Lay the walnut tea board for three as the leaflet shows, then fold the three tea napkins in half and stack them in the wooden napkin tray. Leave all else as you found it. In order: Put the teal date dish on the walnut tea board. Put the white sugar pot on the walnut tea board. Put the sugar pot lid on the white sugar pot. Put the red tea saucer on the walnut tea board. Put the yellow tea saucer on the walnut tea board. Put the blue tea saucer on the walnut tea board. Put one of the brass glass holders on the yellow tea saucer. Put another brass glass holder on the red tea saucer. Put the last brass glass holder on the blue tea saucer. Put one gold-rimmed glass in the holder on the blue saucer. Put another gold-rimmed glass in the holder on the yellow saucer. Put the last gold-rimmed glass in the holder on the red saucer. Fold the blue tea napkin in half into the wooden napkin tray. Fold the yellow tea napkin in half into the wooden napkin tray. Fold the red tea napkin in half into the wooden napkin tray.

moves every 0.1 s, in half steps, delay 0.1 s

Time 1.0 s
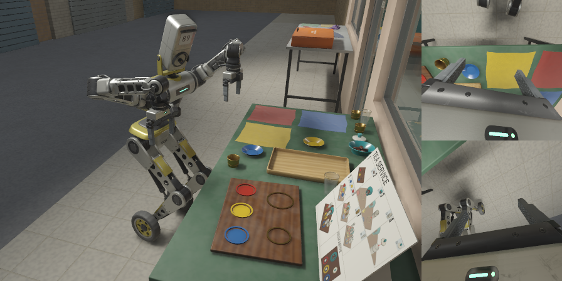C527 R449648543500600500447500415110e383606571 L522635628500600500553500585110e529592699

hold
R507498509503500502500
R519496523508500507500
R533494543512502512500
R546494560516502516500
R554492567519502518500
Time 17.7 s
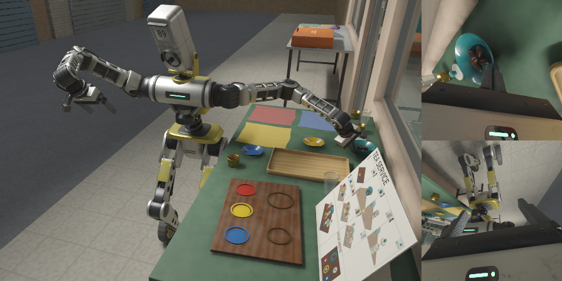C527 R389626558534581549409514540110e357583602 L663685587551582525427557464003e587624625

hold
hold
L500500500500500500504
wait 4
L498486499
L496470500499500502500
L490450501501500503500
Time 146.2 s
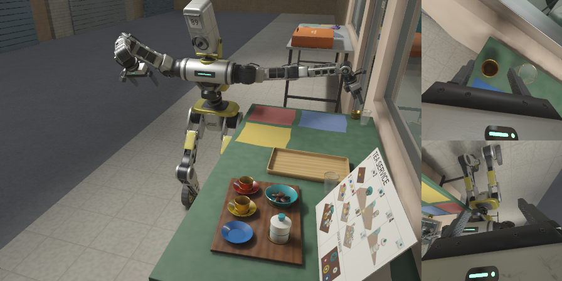C527 R418626647534581549409514539110e386583691 L706665694550587502503501400074e613630719

L507540500498500499500
L504540498
L502540501
L500540500
L499540502
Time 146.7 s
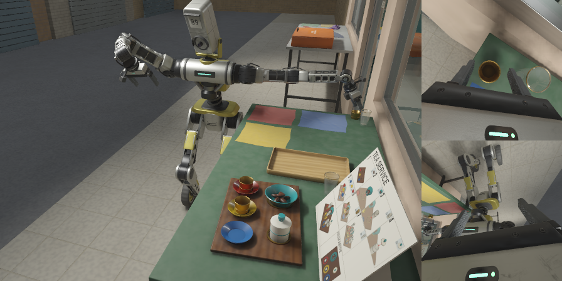C527 R418626647534581549409514539110e386583691 L708676693550587502503500400074e613635718

L500532500
L500522500e500514496
L500512500e499510497
Le501504498
hold
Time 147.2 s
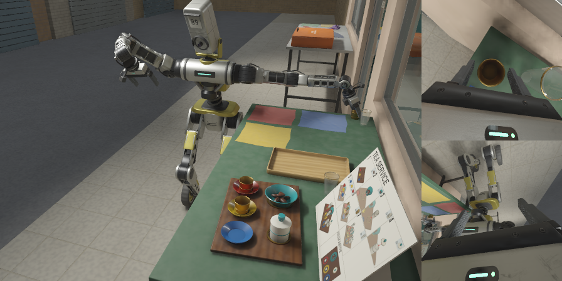C527 R418626647534581549409514539110e386583691 L708683694550587502504500400074e613639717

hold
hold
L500500500500500500496
hold
L500500500500500500496
hold
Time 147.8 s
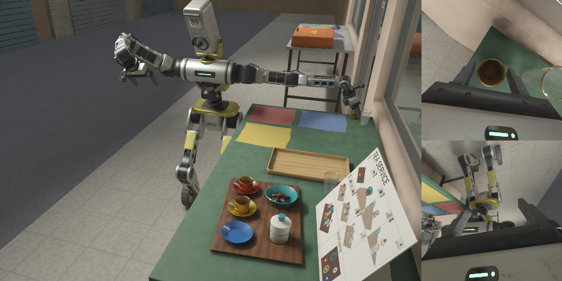C527 R418626647534581549409514539110e386583691 L708683694550587502504500400070e613639717

L500498500500500500496
hold
L500500500500500500496
hold
L500500500500500500496
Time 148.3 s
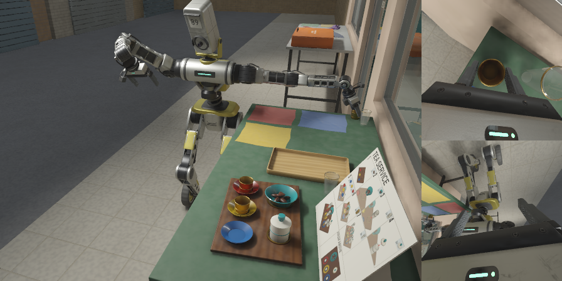C527 R418626647534581549409514539110e386583691 L708683694550587502504500400058e613639717

hold
L500500500500500500496
hold
L500500500500500500496
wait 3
L498482499
L496460500
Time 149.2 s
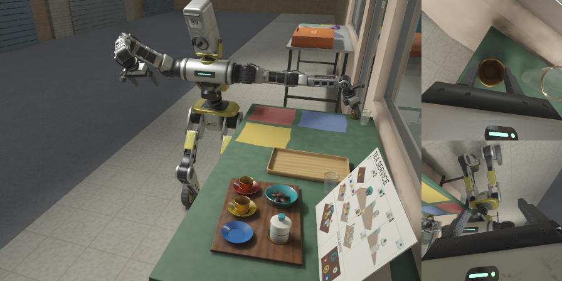C527 R418626647534581549409514539110e386583691 L708683694550587502504500400053e613639717

L493436500
L490420501
L488414497e500470507
L483420490e499474506
L470442468500506500500
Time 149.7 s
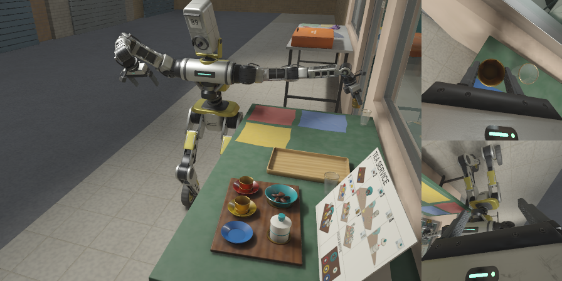C527 R418626647534581549409514539110e386583691 L705664693550587502504500400053e613632720

L453466449500514500500
L446486438500518500500
L444496434500518500500
L444500430500518500500
L443500431499518502500e500510500
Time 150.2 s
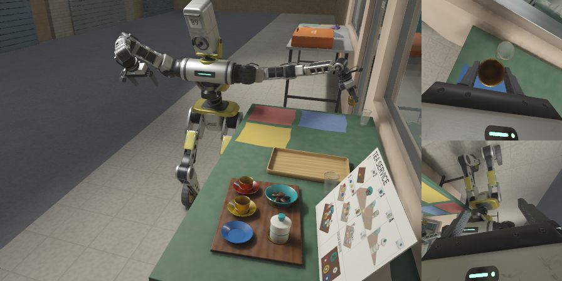C527 R418626647533581549409514539110e386583691 L692657678550586495490500401053e611630724

L443500431499518502500e499514497
L443498431500518500500e500510496
L442498433500518500500
L441500435499518502500
L440500437502518501500
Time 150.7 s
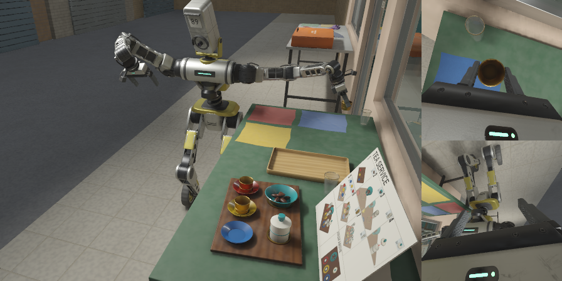C527 R418626647533581549409514539110e385583691 L676656659549586486473500404053e611632723

L438500436502518501500e508500486
L435498436499516502500e509508480
L436498439500516500500
L435500441500520500500
L431502443500520500500
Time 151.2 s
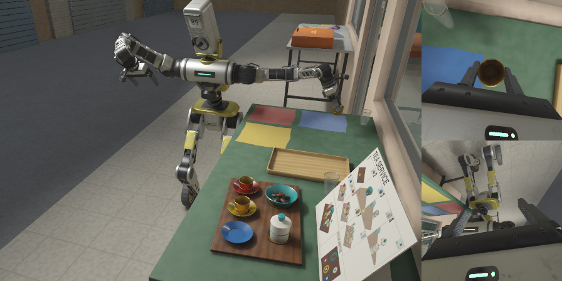C527 R418626647534581549409514539110e386583691 L659656642546587479458501409053e613632719

L430502445499522502500
L429502447499522502500e509506477
L429502447500522500500e510508471
L427502447500522500500
L425502451500522500500
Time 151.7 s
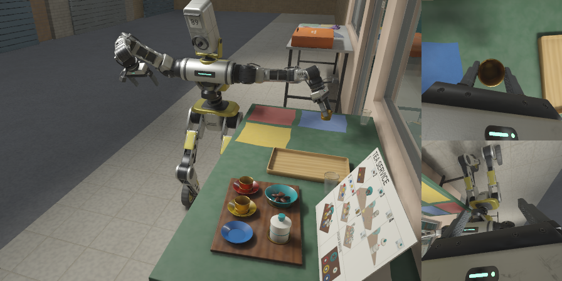C527 R418626647533581549409514539110e386583691 L639657627540587470440500420053e616632713

L425502454500524500500
L425502454500524500500
L423504454499522502500e509498457
L423504454499522502500
L424502455500522500500
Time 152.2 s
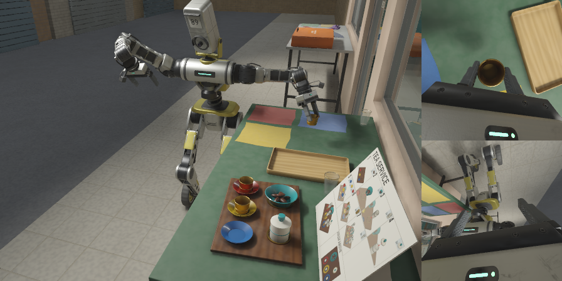C527 R418626647534581549409514539110e385583691 L618658614533587462424500435053e618630703

L423504457500522500500
L422504456500522500500
L423502454500522500500
L422502456500522500500
L423504457499522502500
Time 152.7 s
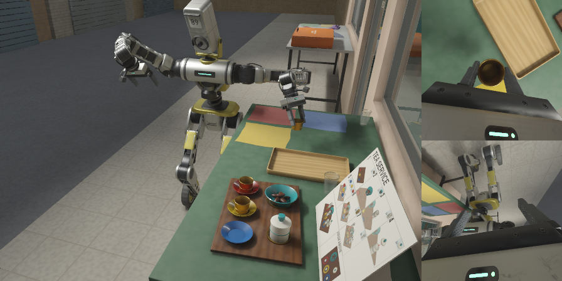C527 R418626647534581549409514539110e386583691 L597659601524587456412501452053e620627688

L423504457499522502500
L422502456500522500500
L422502456500522500500
L423502457500522500500
L423504457500522500500
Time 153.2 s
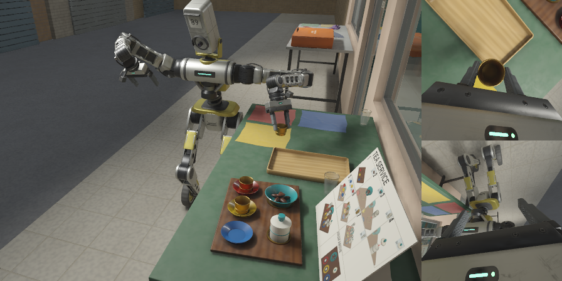C527 R418626647533581549409514539110e386583691 L575660589515587452404500471053e617624669

L422504456500522500500
L425502458499522502500
L439500466499518502500
L456500476500512500500
L477500488500506500500
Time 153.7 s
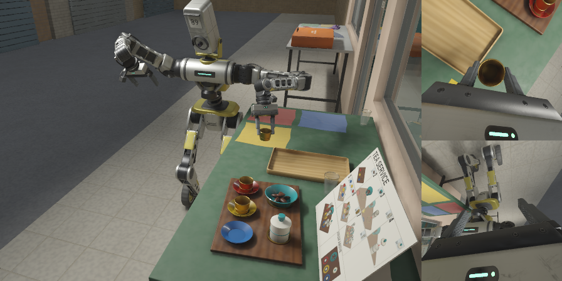C527 R418626647533581549409514539110e386583691 L556661579505587451401500490053e610622651

L495500497
hold
hold
B501500500
B505500500
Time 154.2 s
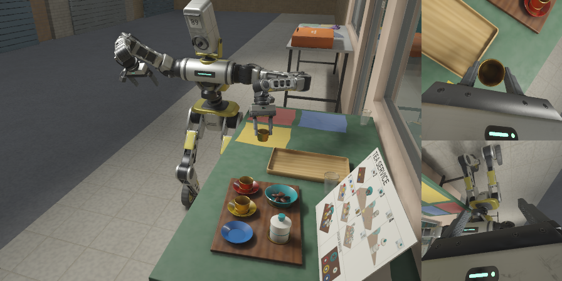C527 R418626647534581549409514539110e386583691 L554661578504587451400500492053e609622649

B512500500
B520500500
B528500500
B536500500
B543500500
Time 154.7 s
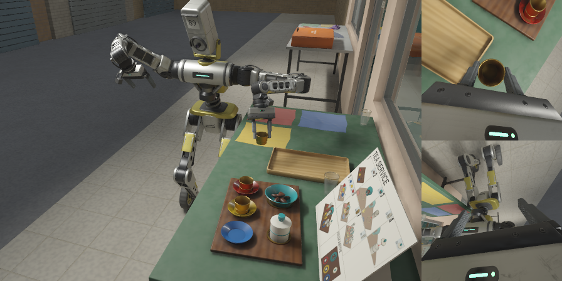C527 R415626638533581549409514539110e383583683 L551661568504587450400500491053e606622641

B549500500
B554500501
B559500501
B563500500
B566500500
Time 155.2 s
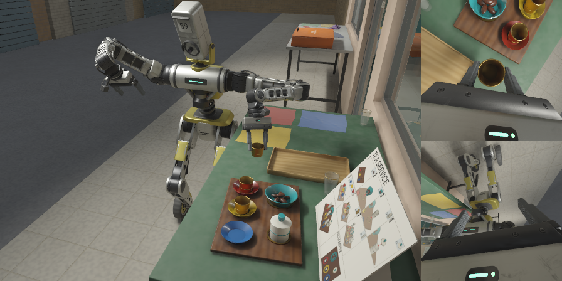C527 R406626609533581549409514539110e375583657 L543661540504587451400500491053e598622615

B568500500
B569500500
B569500500
B569500501
B567500501
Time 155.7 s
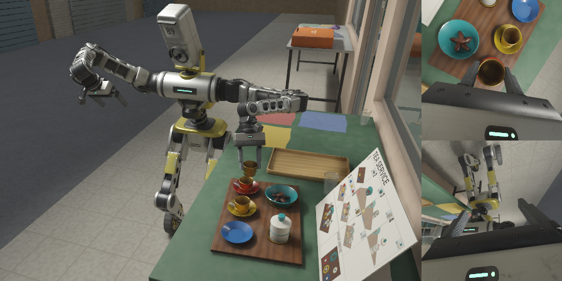C527 R395626573533581549409514539110e363583621 L531661504504587451400500491053e587622579

B563500500
B559500500
B555500500
B550500500
B543500500
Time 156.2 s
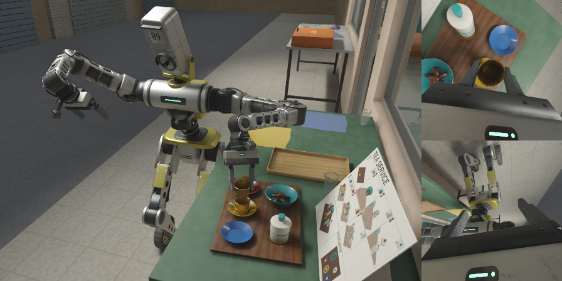C527 R385626541533581549409514539110e353583588 L521661472504587451400500491053e576622546

B536500501
B529500500
B521500500
B513500500
hold
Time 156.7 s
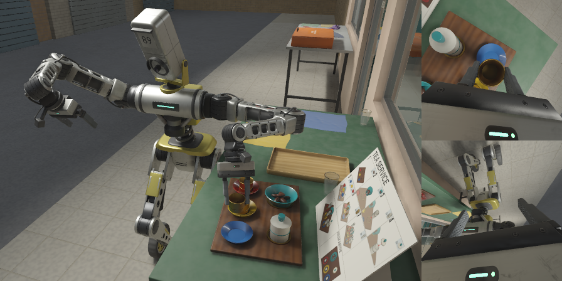C527 R380626525533580549409514539110e348583570 L517661456504587451400500491053e571622528

hold
hold
hold
hold
hold
L500504493
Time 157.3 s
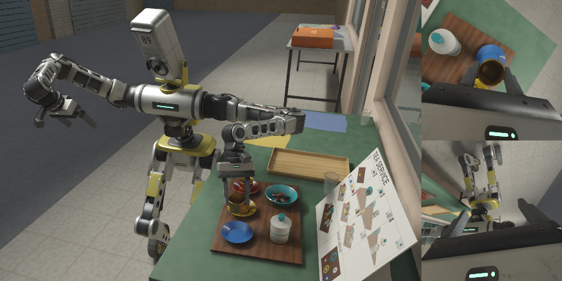C527 R380626525533581549409514539110e347583569 L516661456504587451400500491053e571622527

L500510484
L502516473
L503522467
L500528468
L500532472
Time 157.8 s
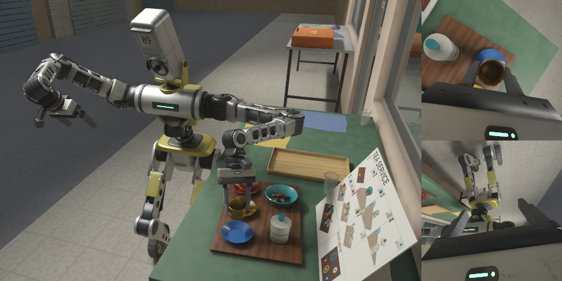C527 R380626525533581549409514539110e347583569 L517665451504587451400500491053e569623525

L501536482
L501538491
L501532498
L500524500
hold
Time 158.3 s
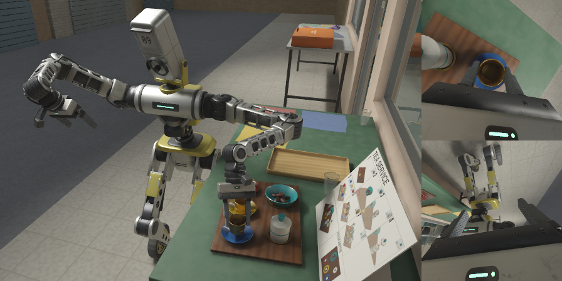C527 R380626525533581549409514539110e347583569 L517674446504587451400500491053e567625523

L500502500
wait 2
L500500500
L500502500
L501504503
L501504503
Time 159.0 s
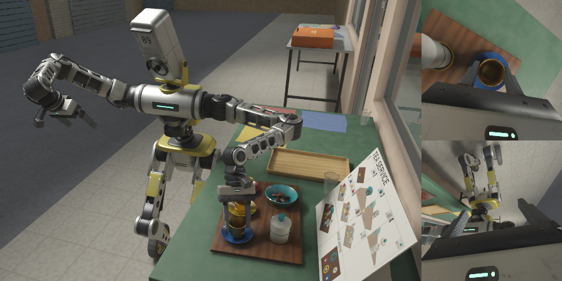C527 R380626525533581549409514539110e347583569 L517676446504587451400500491053e567626523

L500504500
L500504500
L500504500
L500504500
L500504500
